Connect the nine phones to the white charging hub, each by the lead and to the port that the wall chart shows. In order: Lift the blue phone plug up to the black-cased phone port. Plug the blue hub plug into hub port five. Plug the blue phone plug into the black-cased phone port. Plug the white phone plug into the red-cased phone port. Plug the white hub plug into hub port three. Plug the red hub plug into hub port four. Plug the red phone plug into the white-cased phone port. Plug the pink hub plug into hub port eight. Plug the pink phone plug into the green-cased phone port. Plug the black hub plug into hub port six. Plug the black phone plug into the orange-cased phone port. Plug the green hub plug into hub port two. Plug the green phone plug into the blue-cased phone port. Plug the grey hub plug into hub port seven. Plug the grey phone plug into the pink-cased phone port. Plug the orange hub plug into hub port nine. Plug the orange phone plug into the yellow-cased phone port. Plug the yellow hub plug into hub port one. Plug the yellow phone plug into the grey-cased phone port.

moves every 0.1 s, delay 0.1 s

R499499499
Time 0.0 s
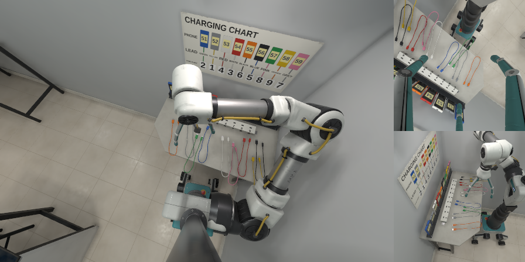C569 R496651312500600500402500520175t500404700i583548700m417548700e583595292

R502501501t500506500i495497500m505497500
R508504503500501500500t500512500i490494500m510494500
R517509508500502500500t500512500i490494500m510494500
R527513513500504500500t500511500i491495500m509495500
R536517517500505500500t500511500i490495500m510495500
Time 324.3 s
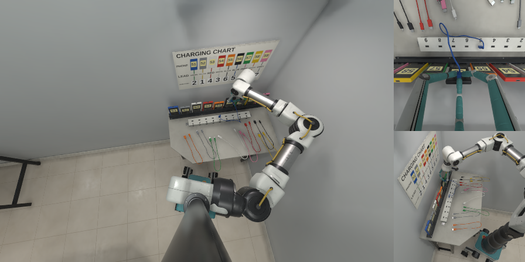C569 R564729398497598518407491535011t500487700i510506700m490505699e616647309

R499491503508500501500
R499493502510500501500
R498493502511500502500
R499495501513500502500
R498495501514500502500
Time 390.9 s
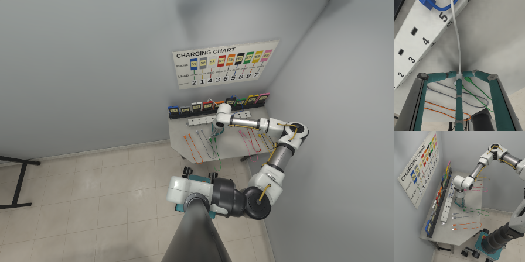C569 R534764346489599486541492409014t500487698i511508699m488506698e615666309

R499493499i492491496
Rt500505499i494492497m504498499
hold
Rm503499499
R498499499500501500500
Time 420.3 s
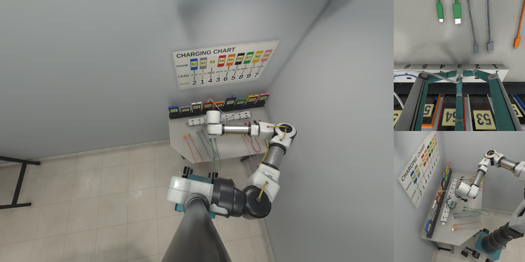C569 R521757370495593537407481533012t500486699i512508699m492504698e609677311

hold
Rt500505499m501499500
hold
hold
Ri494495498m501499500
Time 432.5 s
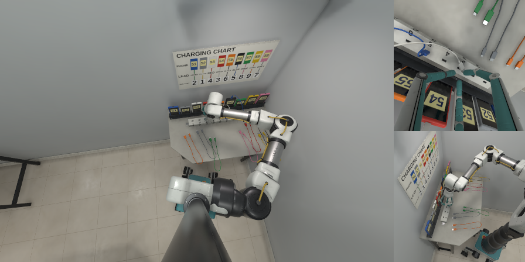C569 R519751376489598514403492477023t500482700i516509699m484509699e603664318

R501496497499467500500
R501496497499471500500
R500497497500475500500
R499497498500484500500
hold
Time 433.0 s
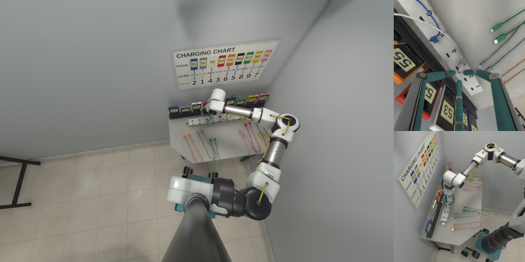C569 R520750375484599507422492438023t500482700i516509699m484509699e604662317

R499499499
hold
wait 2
R501502498503501507500
R503506497506503514500
R506509495509504520500
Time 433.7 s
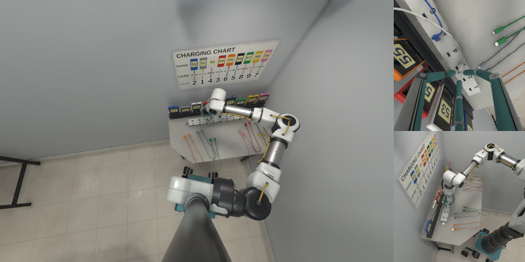C569 R520750375482598507425491435023t500482700i516509699m484509699e605662317

R506509494510504523500
R505510494510504524500e540527456
R504511495510504524500
R504513495509503522500
R503514496508503519500
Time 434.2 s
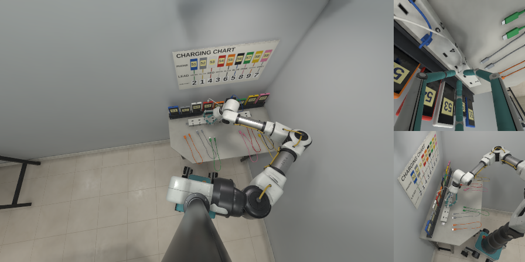C569 R520754374450584522427474437023t500482700i516509699m484509699e624675297

R502513497505502513500
R500512498
R498509499
R498507499
hold
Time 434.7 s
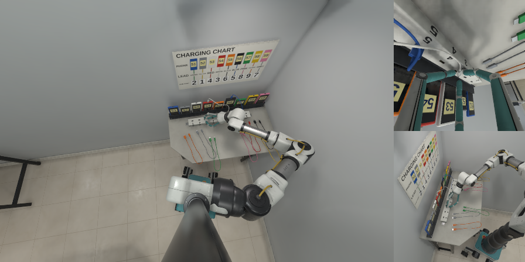C569 R520759374439574528430466437023t500482700i516509699m484509699e626681291

Rt500503500i498499500m502499500
R499500499t500505500i496498500m504498500
Rt500505500m504498500
Rt500505500i496498500m504498500
Rt500505500i496497500m500499500
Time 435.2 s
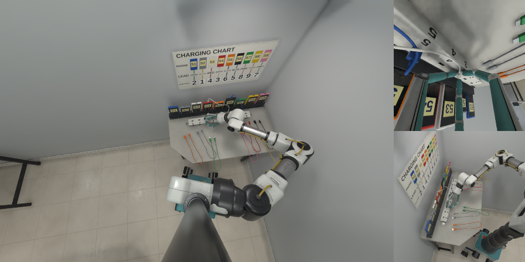C569 R520760374439574528430466437016t500487700i513508699m487508700e626681291

Rt500500499i496497500
Rt500503498i497497498m505497498
Rt500508497i493495496m511493496
Rt500511497i491494496m514492495
hold
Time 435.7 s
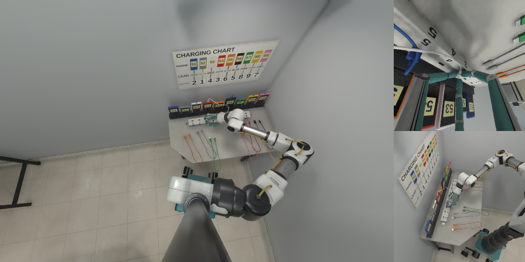C569 R520760374439574528430466437009t500490699i508506698m490507699e626681291

Ri493494497m509491496
Rt500506498i494494497m505493498
Rt500504499i495495498m503494499
Rt500505498m504494498
Rt500507498i493494497m506493497
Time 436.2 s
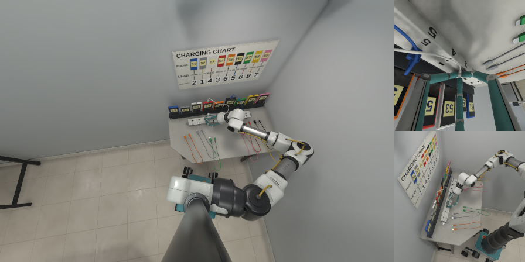C569 R520760374439574528430466437006t500491699i508506698m492506698e627681291

Rt500508497i492493496m507493496
R499499500
R499496499m507493497
R499491499i493493497
R498482499t500505499i497495499m503495499
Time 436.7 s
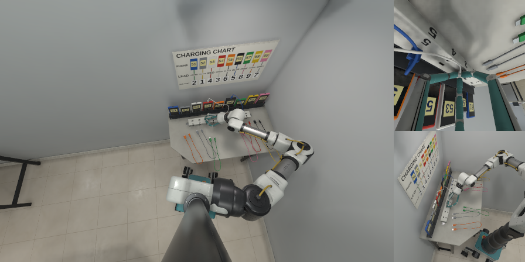C569 R520760374439574528430466437006t500491698i508506698m492506698e627681291

R498477499
R498481499t500505498i496495498
R499490499
hold
hold
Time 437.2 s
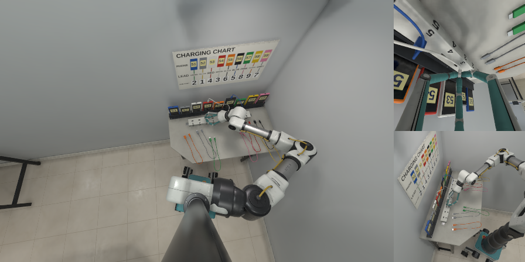C569 R520753374439574528430466437006t500491699i509506699m492504699e628678291

hold
R499498492t500506498i495494497m504497498
R500499484
R502499471498502499500i495493497m505497498
R503501464495505498500t500507498
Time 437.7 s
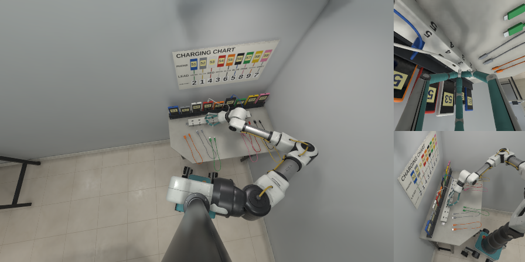C569 R520753371439575528430466437006t500491699i509505698m492504698e629678290

R502502467488511494500m505496498
R499504478481518490500i494493497
R494505491475526486500t500508498i493492497e480494533
R492507499473532483500t500508497i492492496e469492546
R491508502474535481500
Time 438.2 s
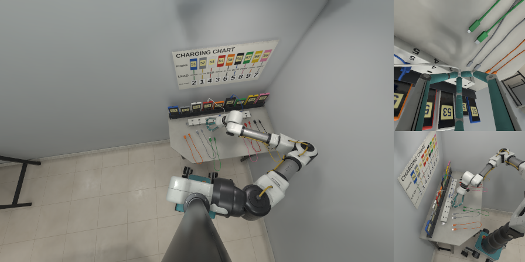C569 R521755361455587522414464464005t500491699i509505698m494503698e628678290

R492508502476536480500t500508497
R492508502479536479500
R493508503482535479500
R494506502487529482500
R496504501492520486500
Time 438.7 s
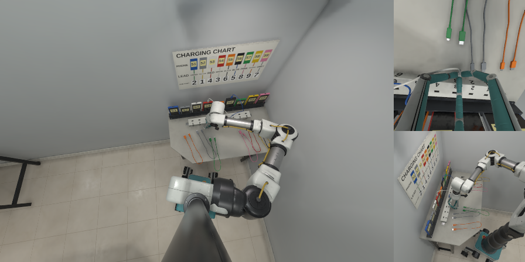C569 R521760361490599505403489523004t500491699i509505698m494503698e609676311

R498501500496511492500i490494496m508496497
hold
R499499499
hold
hold
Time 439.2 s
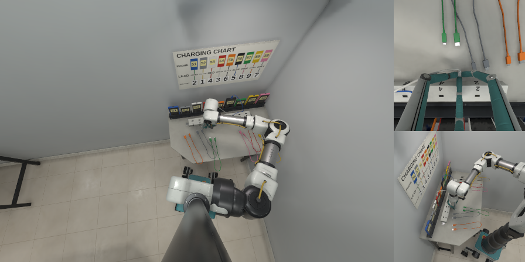C569 R522761361500600500407500537004t500492698i509506698m495503698e601676317

hold
R499499504
R499499509t500507498i491494497m506497498
R498498513t500506498i492495497m504497498
R498497513i493495497m504498498
R498496510502500500500i493495498
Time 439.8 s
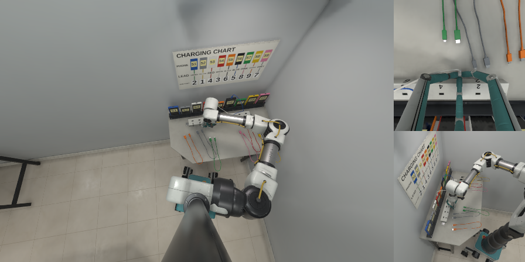C569 R522761363500600500407500536004t500492699i509506699m495503698e600675318

R498496506504500500500t500505499i494495498m503498499
R498496502507500501500
R498496500509500501500
R499496499511500502500e513500492
R499496499513500502500
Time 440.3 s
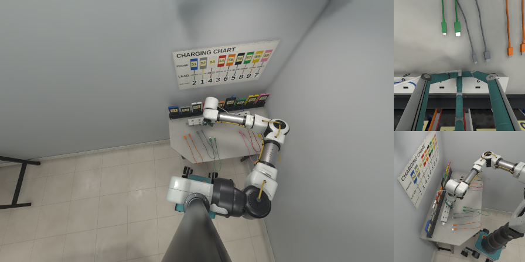C569 R521760367499600506407497536004t500492699i509506699m495503697e601675317

R499496499515500502500
R499497498516500502500i494495498
R499497498517500503500
R499498497518500503500
R499499496520500503500
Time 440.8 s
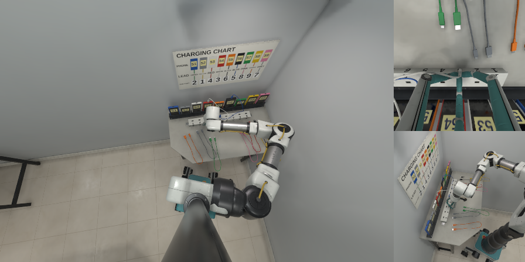C569 R521758368496596528407486535002t500492699i508506699m496502697e607677312

R499500495520500503500i495495498
R499500496515500502500
hold
hold
hold
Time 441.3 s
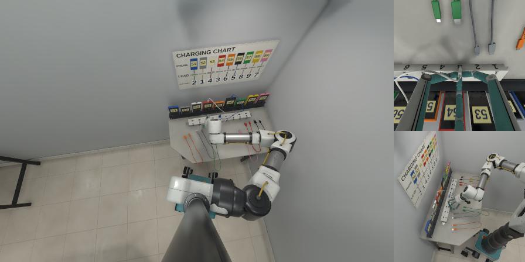C569 R521757368493587549408475530002t500492699i508507699m497502697e612684306

hold
hold
R499498498
R499497497t500508497i490493496m505497498
R499492495t500513495i484489493m511494495
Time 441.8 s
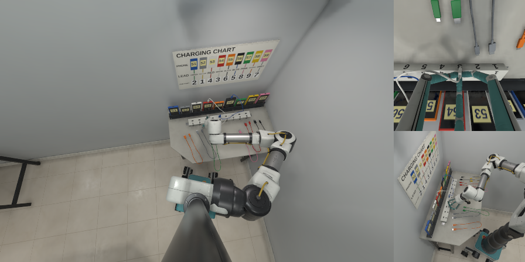C569 R521757368493586550408475530002t500492699i508507699m497502697e612685306

R500488496499499500500t500514495i483488492m512493495
R499486500494497498500
R498487506489493496500t500514495i483487492m511493495
R497490509487485493500m512493495e494467516
R497494509489477492500
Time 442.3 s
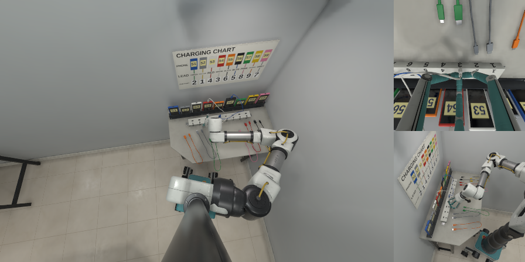C569 R521754368493589545407478528000t500494698i507508699m498501697e612680308

R498496508492471492500
R499498508494469493500m512493494
R499499508494468494500
R498499509494468495500
R497499509495467496500t500511496i487489494m508496496
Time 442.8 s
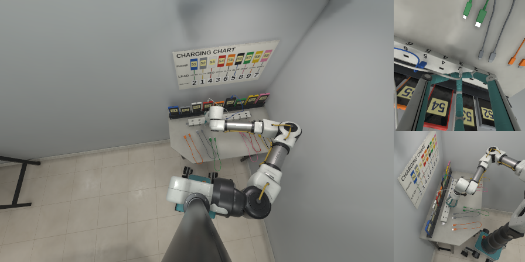C569 R520753371489595529401491491000t500494698i507508699m498501697e610669312

R498498509496466497500
R498499508496466497500
R498498509496466498500
R498499509496467499500e492489507
R498499509497468500500
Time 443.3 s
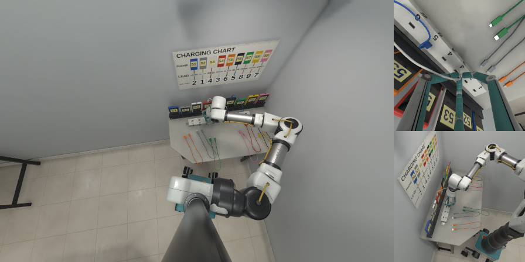C569 R519754374482597514417493445000t500494698i507508699m498501697e608663315

R498499508498468501500
R498499508498467501500
R498499508498470502500
R498499506499475502500
R498499503499484502500
